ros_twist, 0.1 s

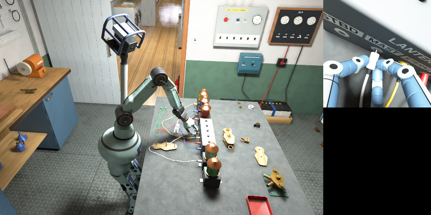R 522 131 46, 60 -7 -80, -5 -100 5, 10, tips 0 -23 147, 6 3 147, -8 5 147. Base. Camera 352 -1206 1196, -7 82 -57, 100 9 1

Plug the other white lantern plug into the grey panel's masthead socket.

twist: {linear: {x: 0.000, y: 0.000, z: 0.000}, angular: {x: 0.00, y: 0.00, z: 0.00}}
gripper: {position: 0.011}
thumb: {thumb_x: 0.000, thumb_y: 0.131, thumb_z: -0.068}
index: {index_x: -0.149, index_y: -0.086, index_z: -0.145}
middle: {middle_x: 0.155, middle_y: -0.087, middle_z: -0.148}
cmd_vel: {linear: {x: 0.000, y: 0.000}, angular: {z: 0.00}}
